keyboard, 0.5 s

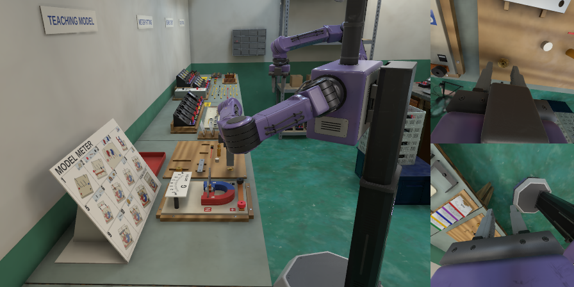R 307 314 1567, 0 100 0, 93 0 -37, 35. L 50 512 1165, 0 100 0, 7 0 100, 42. Base. Camera 558, -1 35 94, 100 2 0

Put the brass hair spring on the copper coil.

L> f1 w1
